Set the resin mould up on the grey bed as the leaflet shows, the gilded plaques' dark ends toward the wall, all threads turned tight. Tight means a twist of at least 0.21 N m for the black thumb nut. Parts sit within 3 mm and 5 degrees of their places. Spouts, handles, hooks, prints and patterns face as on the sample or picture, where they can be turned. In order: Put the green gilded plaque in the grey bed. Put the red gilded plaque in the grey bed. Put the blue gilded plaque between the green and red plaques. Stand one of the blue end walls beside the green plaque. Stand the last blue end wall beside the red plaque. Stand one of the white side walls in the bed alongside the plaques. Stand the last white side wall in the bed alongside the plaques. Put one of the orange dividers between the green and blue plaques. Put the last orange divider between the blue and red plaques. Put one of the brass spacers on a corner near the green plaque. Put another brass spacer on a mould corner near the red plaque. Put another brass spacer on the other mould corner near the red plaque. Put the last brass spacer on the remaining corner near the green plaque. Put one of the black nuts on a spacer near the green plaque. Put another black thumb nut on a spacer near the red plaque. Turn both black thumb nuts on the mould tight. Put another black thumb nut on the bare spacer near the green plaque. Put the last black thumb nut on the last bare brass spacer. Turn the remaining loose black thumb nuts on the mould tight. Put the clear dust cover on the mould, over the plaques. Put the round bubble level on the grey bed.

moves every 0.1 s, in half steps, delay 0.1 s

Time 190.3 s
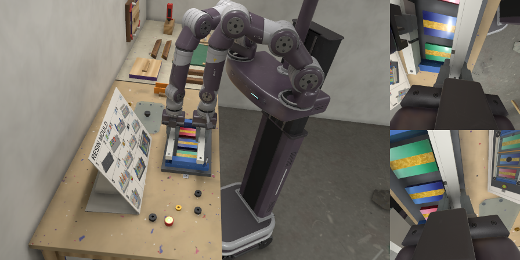C538 R502717508501600501400501506025e516591521 L533702490500600499600500493025e544576490

R500480500
R500480500502500500500
R502480500
R502480500502500500500
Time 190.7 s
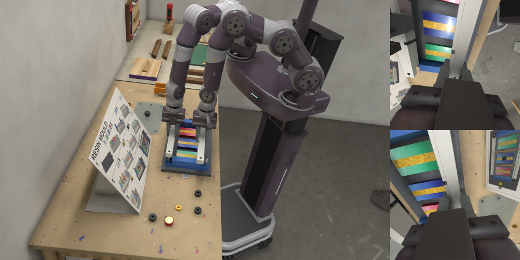C538 R502713508502600501400501506025e517588521 L533702490500600499600500493025e544576490

R502480500502500498500
R502482500502500498500
R500488500
R502494500
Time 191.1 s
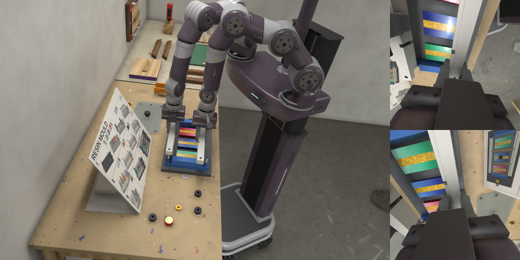C538 R502709508502600503400502506025e518585522 L533702490500600499600500493025e544576490

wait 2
R502498500
R502502500498500502500
R502504500497500503500
R504506501
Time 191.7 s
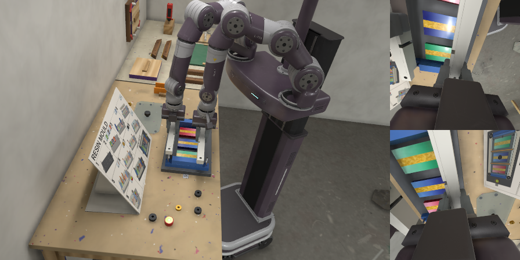C538 R501709508502600502400502506025e518585522 L533702490500600499600500493025e544576490

R502506498
R502504498
R502504500
R502506500
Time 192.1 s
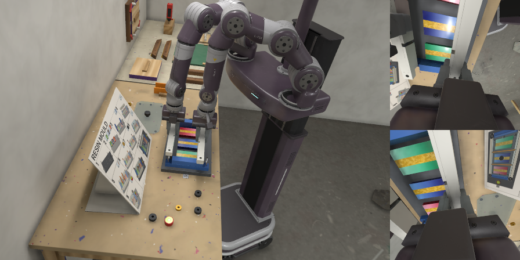C538 R502711508501600502400501506025e518586521 L533702490500600499600500493025e544576490

R502508500
R504508501
R502508500
R502508500
